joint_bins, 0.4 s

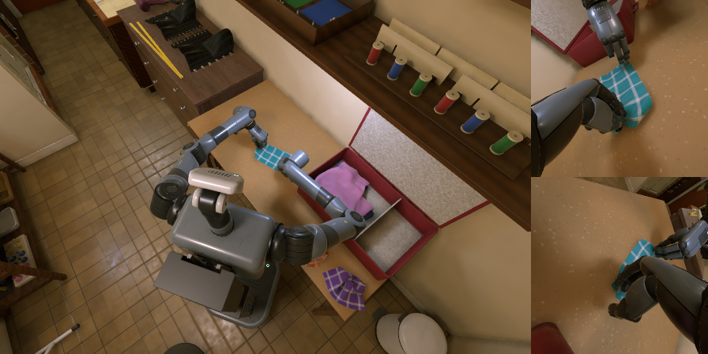R joints 39 48 -59 108 50 -61 -19, 545 -97 35, 20 -30 -93, 24 94 -25, 34, tips 16 21 123, 26 72 125, 6 72 125, -13 40 67. L joints 57 26 -44 50 91 -76 -75, 648 104 36, -2 1 -100, 9 100 1, 0, tips 17 -39 124, 24 -55 123, 6 -50 125, -14 -43 57. Torso joints 659. Base. Camera -125 -187 1218, 45 15 -88, 32 -95 0

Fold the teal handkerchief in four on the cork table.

127 127 127 126 126 130 128 91 128 128 128 128 128 128 128 128 128 128 128 128 131 124 128 120 128 128 125 0 128 128 128 128 128 128 128 128 128 128 128 128 128 128 128 128
